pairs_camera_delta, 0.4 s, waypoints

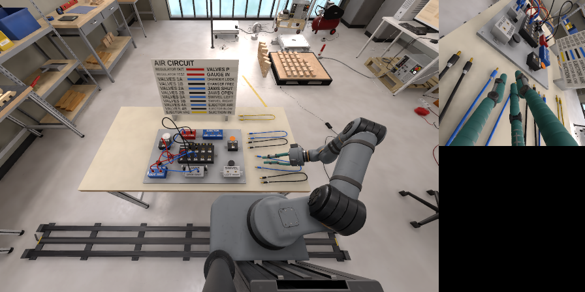R 279 79 880, -83 12 54, -51 -56 -65, 24. Base. Head 0 57. Camera 841, 0 -54 -84

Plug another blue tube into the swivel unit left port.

position x=-14 y=+40 z=+13 rotation rx=-0.2 ry=-3.7 rz=-4.2 | base forward=+0 left=+0 turn_left=+0.0
